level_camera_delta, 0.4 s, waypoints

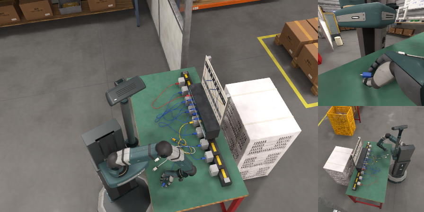R -1 1860 713, -45 73 -51, -74 0 67, 13, tips 16 27 124, 16 67 125, 7 44 74. Base. Camera 1874, -2 80 60, 100 2 0

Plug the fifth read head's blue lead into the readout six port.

R500501500500500500492t499506500i500493500m500500500 B500500500
